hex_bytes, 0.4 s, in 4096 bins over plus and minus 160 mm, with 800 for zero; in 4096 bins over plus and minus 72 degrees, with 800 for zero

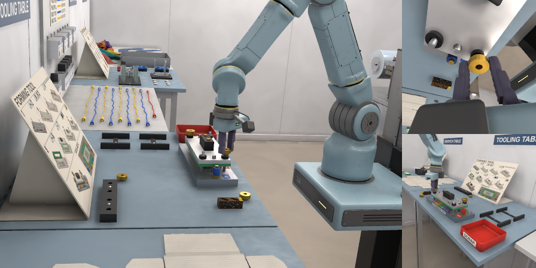R 86 388 1226, 0 100 0, 66 0 75, 26. Base. Camera 480, 2 27 96, 100 -7 0

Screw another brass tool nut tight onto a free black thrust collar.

87683A802804800DA1FFF800800800
